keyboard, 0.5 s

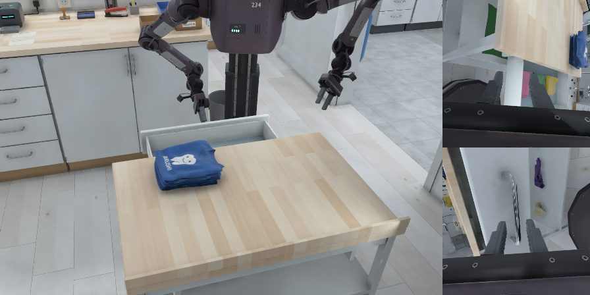R -67 986 1660, 24 50 -83, -14 87 48, 30. L 441 827 1546, -45 61 -65, -68 -71 -19, 40. Base. Camera 1713, 1 56 83, 100 -2 0

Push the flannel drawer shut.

R> f1 s2 L> a1 s1
